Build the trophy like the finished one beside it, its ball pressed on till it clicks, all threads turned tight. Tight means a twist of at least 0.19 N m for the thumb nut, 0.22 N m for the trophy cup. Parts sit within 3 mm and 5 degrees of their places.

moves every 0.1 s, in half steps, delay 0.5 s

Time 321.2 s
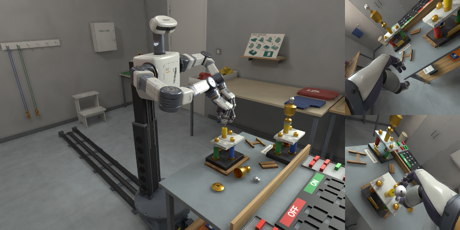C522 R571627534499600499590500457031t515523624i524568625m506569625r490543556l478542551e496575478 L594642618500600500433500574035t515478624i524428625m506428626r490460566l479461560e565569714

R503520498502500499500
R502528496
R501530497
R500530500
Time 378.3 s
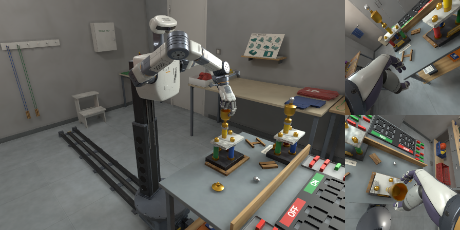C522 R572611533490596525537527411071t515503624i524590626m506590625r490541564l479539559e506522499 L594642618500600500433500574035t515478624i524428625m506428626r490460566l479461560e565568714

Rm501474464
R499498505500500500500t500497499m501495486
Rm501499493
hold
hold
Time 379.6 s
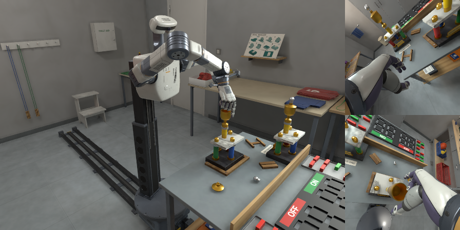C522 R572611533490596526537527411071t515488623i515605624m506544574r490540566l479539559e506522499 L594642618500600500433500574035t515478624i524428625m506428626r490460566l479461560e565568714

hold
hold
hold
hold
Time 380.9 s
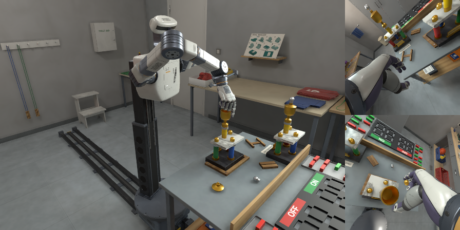C522 R568609523491597521545523413056t515500625i515597626m506544574r490540566l479539559e500521495 L594642618500600500433500574035t515478624i524428625m506428626r490460566l479461560e565568714

R467564406489478493500t500507500i500488500e419578459
R473582421490480494500t500501500i500496500e439582470
R479598431492484493500t501509498i501489498m500500498r500501498l500500499e459576480
R485610449494488494500t501502499i500496499m499500500r499500500l500500501e477570488
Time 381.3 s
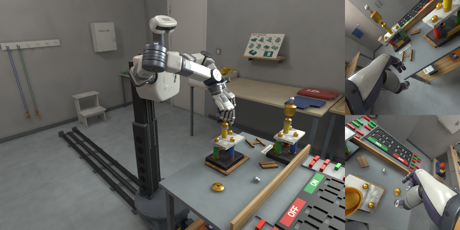C522 R561614499494599512562513422034t515515625i515583626m506544574r490540566l479539559e482532478 L594642618500600500433500574035t515478624i524428625m506428626r490460566l479461560e565568714

R488616463495492496500t501510498i501488498m500500498r500500498l500500499e493570492
R491622475496496498500t500501500i500499500m500500501r500500501l500500501e506574494
R496618484498498497500t501509498i501492498m500500499r500500498l501500498e519564501
R498614492499498498500t499494501i499506501m500500502r500500501l501500501e528560505
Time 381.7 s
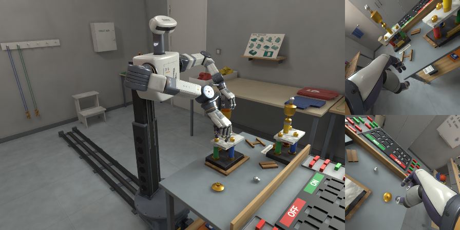C522 R555629480497600503574504433020t515522625i515572626m506544574r490540566l479539559e465549468 L594642618500600500433500574035t515478624i524428625m506428626r490460566l479461560e565569715

R500602496m500500501e529552506
R502576499
R501554502t500497501
R501524502
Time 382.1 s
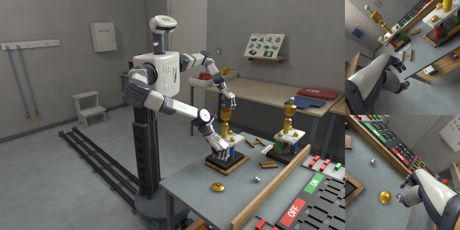C522 R552654472500600500578501437009t516530623i516564624m506544573r490540565l478539559e462563466 L594642618500600500432500574035t515478624i524428625m506428626r490460566l479461560e565568714

hold
hold
hold
hold
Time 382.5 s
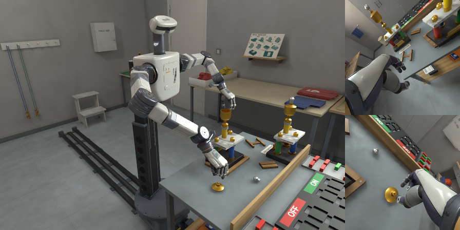C522 R552673471500600500578500438016t515525624i515569625m506544574r490540566l479539560e468575468 L594642618500600500433500574035t515478624i524428625m506428626r490460566l479461560e565568714

R499518498
R499538498
R499544498
R499536498t500506500i500497500
R500524500
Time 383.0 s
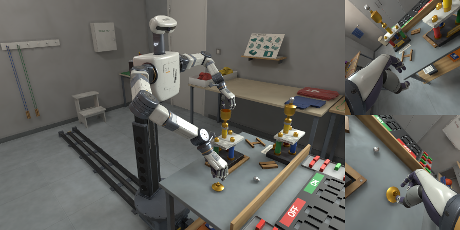C522 R552675471500600500578500437017t515524624i515569625m506544574r490540566l479539560e469577468 L594642618500600500433500574035t515478624i524428625m506428626r490460566l479461560e565568714

R500512500t500506500i500497500
R500504500t500505500i500496500
Rt500504500
Rt500505500i500496500
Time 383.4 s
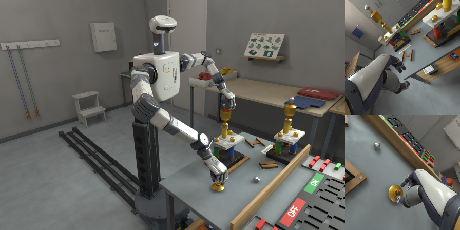C522 R552682471500600500578500437017t515524624i515569625m506544574r490540566l479539560e470581469 L594642618500600500433500574035t515478624i524428625m506428626r490460566l479461560e565568714

Rt500505500i500496500
Rt500500499i500498500
Rt500504499i500497499
Rt501508497i501492497m500500497r500500497l500500498
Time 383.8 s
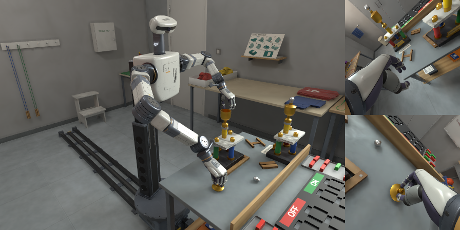C522 R552685471500600500578500437008t515531625i515565625m506544574r490540566l479539560e471583470 L594642618500600500433500574035t515478624i524428625m506428626r490460566l479461560e565568714

Rt501512496i501490496l500500497
Rm500500497r500500497l501500497
Rm500500497r500500497l501500497
Rm500500497r500500497
Rt501510497m500500497r500500497l500500498
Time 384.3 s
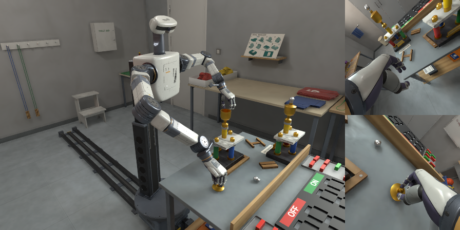C522 R552685471500600500578500437005t515533624i515563625m506544574r490540566l479539560e471583470 L594642618500600500433500574035t515478624i524428625m506428626r490460566l479461560e565568714

Ri502490497m500500497r500500497l500500498
hold
Rm500500497r500501497l500501498
hold
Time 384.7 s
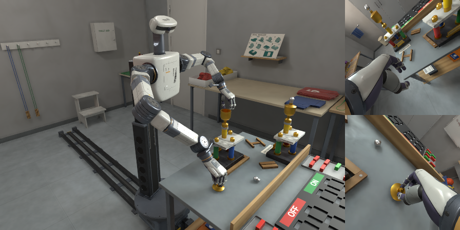C522 R552685471500600500578500437003t515535624i515563625m506544570r490540562l479539556e471583470 L594642618500600500433500574035t515478624i524428625m506428626r490460566l479461560e565568714

R500500500m500500497
Rm500501498r499501499l500501499
hold
hold
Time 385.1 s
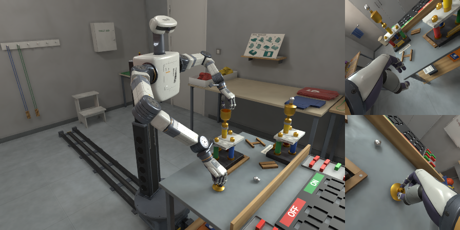C522 R552685471500600500578500437003t515535624i516563625m507544567r491540559l479539553e471583470 L594642618500600500433500574035t515478624i524428625m506428626r490460566l479461560e565568714

R500476500m500500499r500501499l500501499e495482496
R500448500e488462491
R500416500e477448488
R498394501e470438487
R500378500e466432489
R499374503e464432493 Le502502499
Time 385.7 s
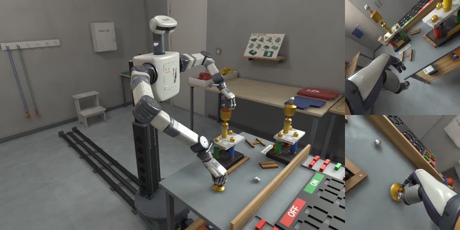C522 R552685471500600500578500437004t515535624i516563625m507545563r490541557l478541552e471583470 L594642618500600500433500574035t515478624i524428625m506428626r490460566l479461560e565568714

R502374508501498502500e471436498
R506374515501496502500e472442500
R509376525500494500500e479448503
R510380533500492500500e484452504
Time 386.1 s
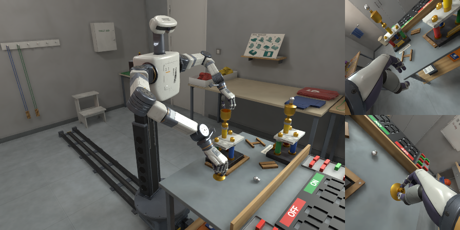C522 R552665471501600500578499437004t515535624i516563625m507545562r490542556l478542551e466573467 L594642618500600500433500574035t515478624i524428625m506428626r490460566l479461560e565568714

R515386547501488502500e497452506
R521394562501486502500e508454507
R527410579500482500500e527456510
R531426595500478500500e539456512
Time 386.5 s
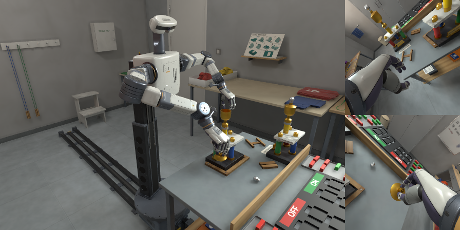C522 R553638473500600500579500439004t515535624i516563625m507545562r490542556l478542551e459560466 L594642618500600500433500574035t515478624i524428625m506428626r490460566l479461560e565568714

R534448607500476500500e556460517
R536464615500474500500e566466520
R538472619500472500500e576472524
R539476616500472500500e575472526
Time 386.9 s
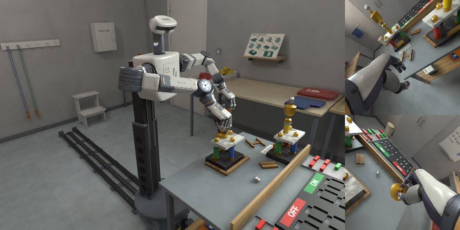C522 R555617482500600500583500445004t515535624i516563625m507545562r490542556l478542551e458549468 L594642618500600500433500574035t515478624i524428625m506428626r490460566l479461560e565568714

R536480611503474501500e575476531
R532486597503478501500e566482531
R522496570502484499500e549490525
R513504543500490500500
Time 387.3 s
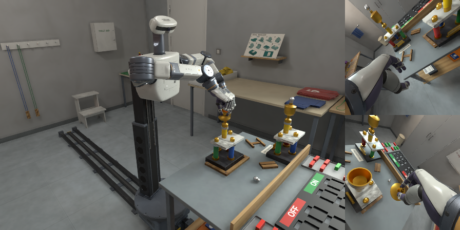C522 R563604508500600499593500463004t515535624i516563625m507545562r490542556l478542551e469541471 L594642618500600500433500574035t515478624i524428625m506428626r490460566l479461560e565569714

R505504520
R501502506502498499500
R500500500
hold
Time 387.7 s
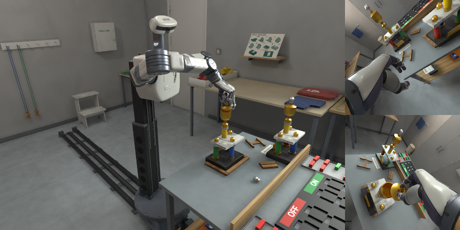C522 R569601528500600500598500478004t515535624i516563625m507545562r490542556l478542551e485536477 L594642618500600500433500574035t515478624i524428625m506428626r490460566l479461560e565568714

R500502500
R498514501499500498500
R497526499496500498500
R497528499
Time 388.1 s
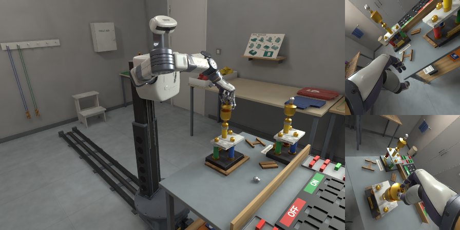C522 R571601534500600500599500483004t515535624i516563625m507545562r490542556l478542551e489535480 L594642618500600500433500574035t515478624i524428625m506428626r490460566l479461560e565569714

R498524501
R498516501
hold
hold
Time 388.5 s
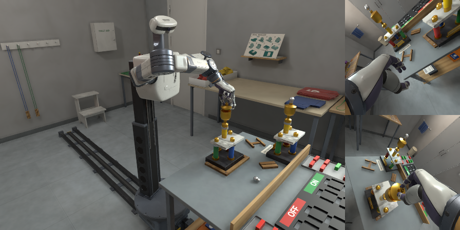C522 R571602534501600500599500483004t515535624i516563625m507545562r490542556l478542551e489536479 L594642618500600500433500574035t515478624i524428625m506428626r490460566l479461560e565569714

hold
Rt502508498i501492498r500501500
R502500499500502500500t500503499i500497499
Rt500499500i500501500r500499500
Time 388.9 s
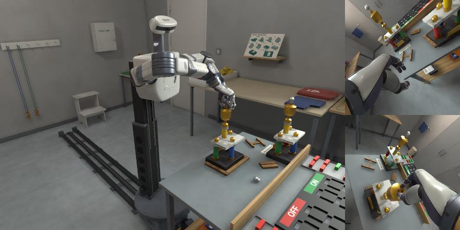C522 R571607534501600499599499483004t515535624i516563625m507545562r490542556l478542551e491539479 L594642618500600500433500574035t515478624i524428625m506428626r490460566l479461560e565569714

R500500500500500500500t500497500i500503500r500499500
R500500500t500497500i500504500
hold
Rt500495500i500501500m500499503r500499502l500499501
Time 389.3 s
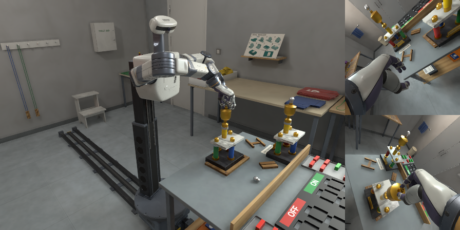C522 R571607534501600499599499483004t515535624i516563625m507545562r490542556l478542551e490539479 L594642618500600500433500574035t515478624i524428625m506428626r490460566l479461560e565569714

Rt500495500m500499506r500499506l501497503
Rl501498505
Ri499501500m500500506
Ri499501500m500500505r500500502l500499503
Rt500495501i500506502m499500508r500500502l500500502
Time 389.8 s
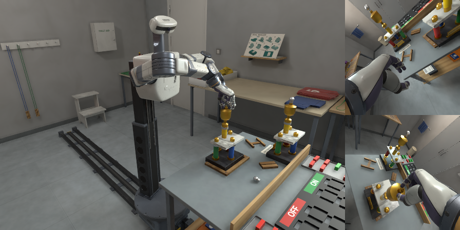C522 R571607534501600499598499482009t515531624i516567625m507545562r490542556l478542551e491539479 L594642618500600500433500574035t515478624i524428625m506428626r490460566l479461560e565569714

Rt500484503i500518503m499502522r500500502
Rt500471501i503528501m498522544r500500502l500500502
Rt500468498i506530498m498555547r500500502
Rt500476496i506521496m500554531r500500502l500500502
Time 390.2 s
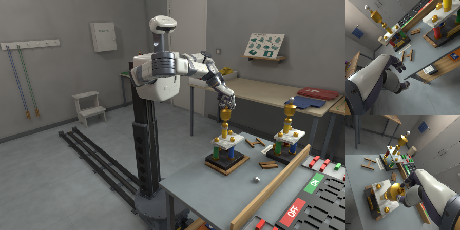C522 R571607534501600499598499482013t515527624i516567625m507543568r490540561l479539555e491539479 L594642618500600500433500574035t515478624i524428625m506428626r490460566l479461560e565569714

Ri506511498m502543510
Rm502519500
hold
hold
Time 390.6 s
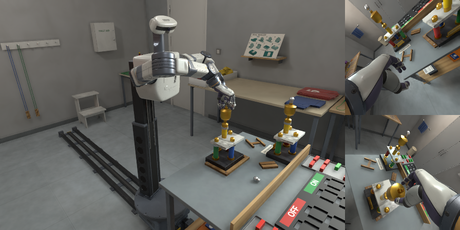C522 R571607534501600499598499482029t515517626i515579627m506543585r490541564l478539557e491539479 L594642618500600500433500574035t515478624i524428625m506428626r490460566l479461560e565569714

hold
hold
hold
hold
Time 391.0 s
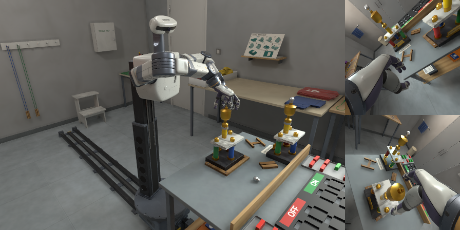C522 R571607534501600499598499482096t515489623i522604625m506601626r490540566l478539559e491539479 L594642618500600500433500574035t515478624i524428625m506428626r490460566l479461560e565569714

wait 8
R508498486497492499500
R520498470493484500500t500510502i500492501m500493500
R533514449486472499500t500518502i500485501m500487500e492506493
R545534430481464499500i500486500m500487500e495516491
R554552416478458499500t500512500i500488500m500487500e500528491
R557562410476452498500t500511500i500488500m500488500e509532495
R555568411476452498500t500513499i500487500m500488500
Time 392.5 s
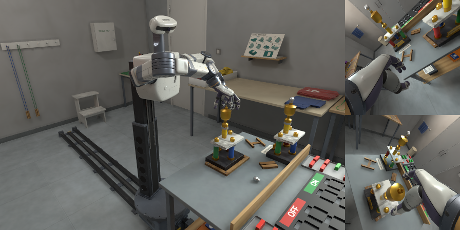C522 R571607533501600498599498485096t515488623i524606624m506606625r490541566l478539559e490539479 L594642618500600500433500574035t515478624i524428625m506428626r490460566l479461560e565569714

R554572414476454498500t500513500i500488500m500488500
R549584421477456497500t500504500i500495500m500489500
R544594429480462498500t500502500i500495500m500495500
R537608440483468498500t500498500i500500501m500499500
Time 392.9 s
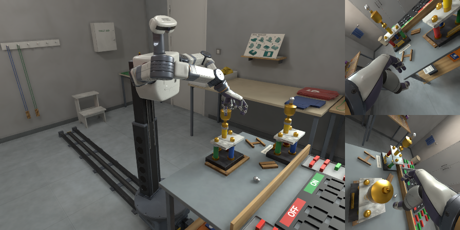C522 R581614519504599486600498510070t515506625i524589625m506592625r490541566l478539559e489542477 L594642618500600500433500574035t515478624i524428625m506428626r490460566l479461560e565568714

R531614450486474499500t500504500i500497500m500499500r500500499e533582513
R521620465490480499500t500503500i500499500m500498500r500499500e531590517
R516624475492484498500i500497500e524598521
R510620485495490499500t500500499i500499500m501500500r500500501e519596526
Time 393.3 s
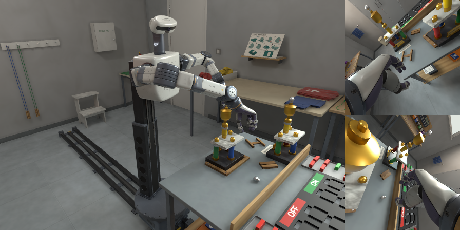C522 R592629500512595472591501542042t515519624i524575625m506577625r490541566l478539559e494551477 L594642618500600500433500574035t515478624i524428625m506428626r490460566l479461560e565568714

R507604492t500501500m500499500
R502582496497498499500t500500501i500501500
R500556500t500500501
R501526502
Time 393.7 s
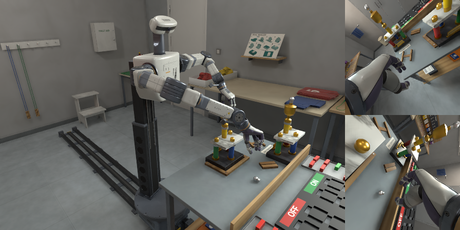C522 R599653489518592466581506559038t515520624i524573626m506574625r490540566l478539559e500568480 L594642618500600500433500574035t515478624i524428625m506428626r490460566l479461560e565569714

R500508500
Rm500501500
hold
R501502497
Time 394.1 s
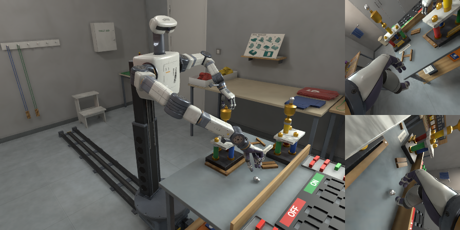C522 R601673487520591465578507562036t515521624i524572626m506573625r490540566l478539559e504587485 L594642618500600500433500574035t515478624i524428625m506428626r490460566l479461560e565568714

R505518493
R507534489
R507540489
R507534489t500507499i500494499m500495500
R505524493
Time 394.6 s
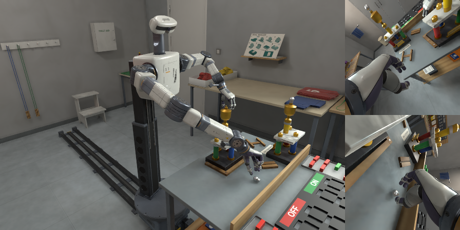C522 R601679487521591464578507562037t515521625i524573626m506573625r490540566l478539559e504590487 L594642618500600500433500574035t515478624i524428625m506428626r490460566l479461560e565568714

R501512495i500495500
R501504497t500504500i500496500m500495500
hold
Rt500503500i500496500m500495500
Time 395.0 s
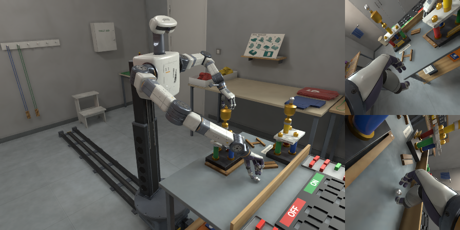C522 R602684485520591464578507562037t515521625i524573626m506573625r490540566l478539559e505597490 L594642618500600500433500574035t515478624i524428625m506428626r490460566l479461560e565568714

Rt500504500i500496500m500495500
Rt500499500i500496500m500495500
Rt500501500i500499500m500499500
Rt500506498i500499499m500499499r500500498l501500499
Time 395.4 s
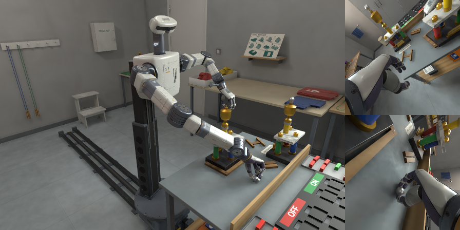C522 R603687483521591464578507562025t515528624i524567625m506568625r490540566l478539559e506601493 L594642618500600500433500574035t515478624i524428625m506428626r490460566l479461560e565568714

Rt501512497i499498499m500498498r500500497l501500497
Ri499497499
Rt501508498r500500497
R500498500t501508498i500495499m500495499r500500497l501500498
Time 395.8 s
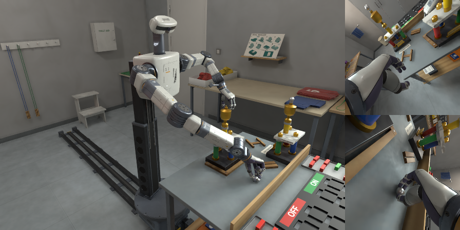C522 R603687484521591464578507562020t515528625i524564625m506563626r490540566l478539559e506601493 L594642618500600500433500574035t515478624i524428625m506428626r490460566l479461560e565568714

R500478500t500507498m500496499l501501498
R503450501t500505499i500496499m500497499r500500497l500501498e495452471
R501414502503502501500r500500497l500500498e492424458
R496392505506504503500i499497499l500500498e486410455
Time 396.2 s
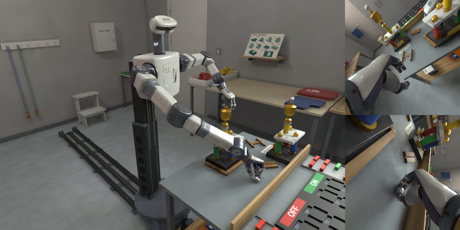C522 R603687483521591464578507562018t515531624i523564625m506563625r490540564l479539557e506601493 L594642618500600500433500574035t515478624i524428625m506428626r490460566l479461560e565568714

R492378509509506504500t500507498r499501498l500501498e482404457
R489378518513510506500t500508498m500497499e480410465
R486374524519514510500t500509498i499496499r500501498l500501499e477414472
R482378529525518511500m500496499r500501498l500501499e478420478
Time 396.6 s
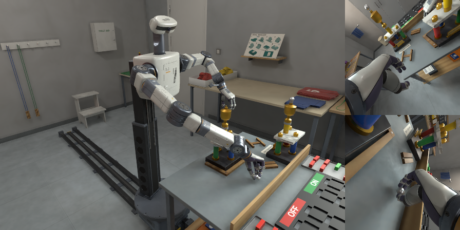C522 R603683484521591464578507562018t515530624i524563625m506563625r491540561l479540555e505596490 L594642618500600500433500574035t515478624i524428625m506428626r490460566l479461560e565568714

R477382536533524513500e474428483
R472386544539528517500i499495499m500495498r500501499e476438486
R468394553546534520500r500502499
R463404560551538524500
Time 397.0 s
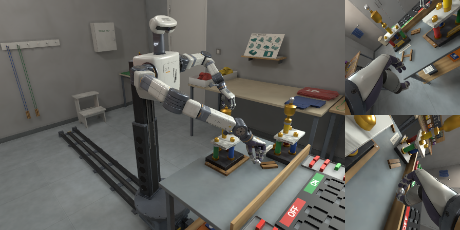C522 R601658486517593469581505559018t515530624i524563625m506563625r490541558l479541552e502577481 L594642618500600500433500574035t515478624i524428625m506428626r490460566l479461560e565568714

R458414563556540526500
R458420563556540526500e465472488
R455424563556542526500e461470488
R456424564556542526500e458476487
